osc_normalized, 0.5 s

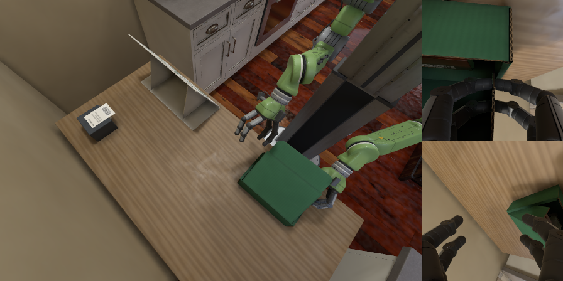R 458 -179 1032, 64 4 -76, -65 55 -52, 90, tips 18 -53 146, 18 53 147, -18 53 146, -18 -53 146. L 448 116 900, 82 2 -57, -5 100 -4, 0, tips 18 8 130, 18 -6 130, -18 -7 131, -18 7 131. Base. Camera 766 -95 1625, -31 -27 -91, -70 72 2

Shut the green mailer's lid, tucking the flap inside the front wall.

[-0.024, 0.553, 0.090, -0.280, 0.163, 0.460, -0.43, 0.000, 0.000, 0.000, 0.000, 0.000, 0.000, 0.000, 0.000, 0.000, 0.000, 0.000, 0.000, 0.002, 0.000, -0.001, 0.000, 0.000, 0.000, 0.99, 0.000, 0.000, 0.000, 0.000, 0.000, 0.000, 0.000, 0.000, 0.000, 0.000, 0.000, 0.000, 0.000, 0.000, 0.000]
